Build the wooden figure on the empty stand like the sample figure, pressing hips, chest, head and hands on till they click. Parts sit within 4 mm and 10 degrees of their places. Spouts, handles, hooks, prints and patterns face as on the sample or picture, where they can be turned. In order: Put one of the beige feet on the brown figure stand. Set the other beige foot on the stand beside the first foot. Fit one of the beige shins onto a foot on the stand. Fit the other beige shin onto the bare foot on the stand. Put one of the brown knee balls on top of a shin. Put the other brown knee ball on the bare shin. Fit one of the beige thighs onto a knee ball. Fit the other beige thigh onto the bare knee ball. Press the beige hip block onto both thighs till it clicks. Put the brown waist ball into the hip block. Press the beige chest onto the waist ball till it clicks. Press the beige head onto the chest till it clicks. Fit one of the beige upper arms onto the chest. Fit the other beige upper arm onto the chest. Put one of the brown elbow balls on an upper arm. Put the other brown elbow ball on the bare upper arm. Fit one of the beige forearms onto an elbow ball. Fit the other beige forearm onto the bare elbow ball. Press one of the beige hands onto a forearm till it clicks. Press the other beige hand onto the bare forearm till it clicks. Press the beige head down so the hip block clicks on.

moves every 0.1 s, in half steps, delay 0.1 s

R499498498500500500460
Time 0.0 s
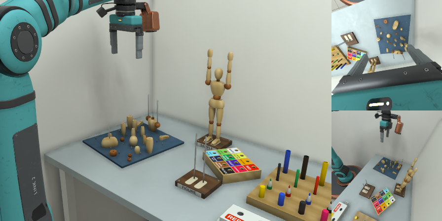C520 R467555530500600500424500565110

R499492498500500500460
R500482500500500500460
R501486510502500499460
R503502528502500499465
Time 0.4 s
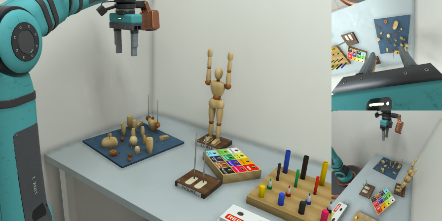C520 R467553530500600500424500565053

R506528555505498496500
R509550577508496493500
R509566590513494489500
R511574594518494485500
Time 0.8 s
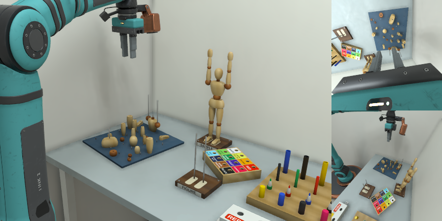C520 R469559542503600504423500564029

R511578594520492485500
R511580594522492484500
R511582594522492484500
R510582592522492484500
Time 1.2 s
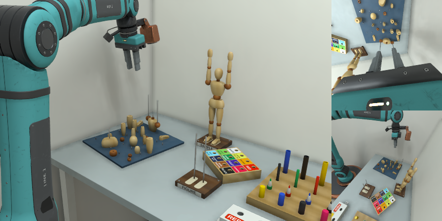C520 R471575560512598516420500560029

R509584590523492486500
R510588585523492486500
R510592581523492486500
R511594576523492486500
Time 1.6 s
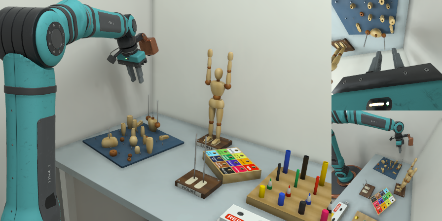C520 R473591577520593530417500556029

R509600571523492486500
R508606561521494487500
R505612545518494490500
R503614528515496493500
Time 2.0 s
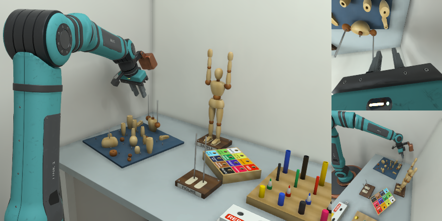C520 R474611591527587542415501552029

R503604514
R501584504
R500558500
R501534497
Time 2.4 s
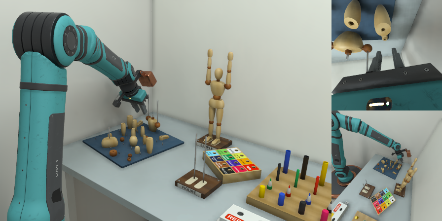C520 R475630594528584547414500551029

R499516496
R501508496
hold
hold
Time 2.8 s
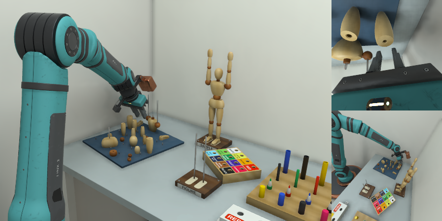C520 R475634594528584547414500551029

hold
R499496498
hold
R499494496
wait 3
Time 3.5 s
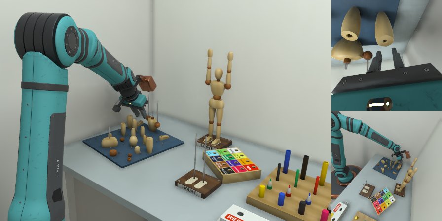C520 R475634594528584547414500551029

R499506498500498500500
R499518498
R499526498500498500500
R499526498
R499520498
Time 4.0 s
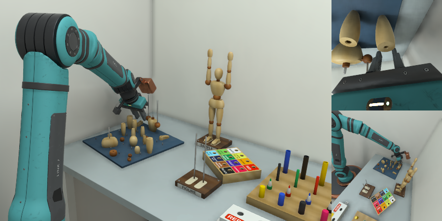C520 R474637594527584547413500550029

R501512497
R501504497
R501500497
hold
